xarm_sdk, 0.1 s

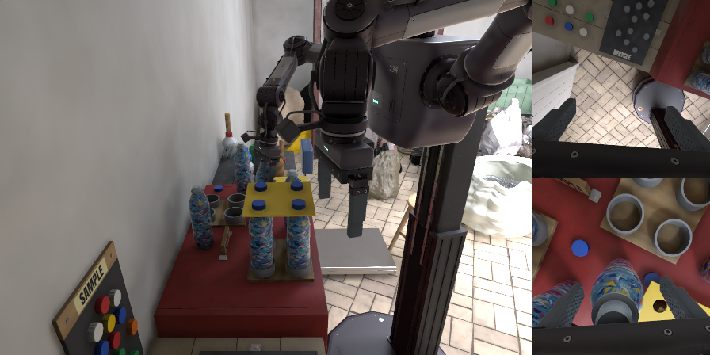R 446 -240 1058, 19 5 -98, 28 -96 0, 94. L 455 428 1308, 0 0 -100, 0 -100 0, 110. Base. Camera 665 882 1602, -18 -88 -43, -97 22 -4
right.set_servo_cartesian([445.8, -240.2, 1058.3, 179.7, -11.5, 16.6])
right.set_gripper_position(726)
left.set_servo_cartesian([455.3, 428.2, 1308.4, 179.9, 0.1, 0.0])
left.set_gripper_position(850)
base.move(0.0, 0.0, 0.0)

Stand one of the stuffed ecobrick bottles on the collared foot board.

right.set_servo_cartesian([445.6, -239.5, 1057.7, 179.7, -11.4, 16.6])
right.set_gripper_position(417)
left.set_servo_cartesian([455.1, 428.1, 1308.5, 179.8, 0.2, 0.0])
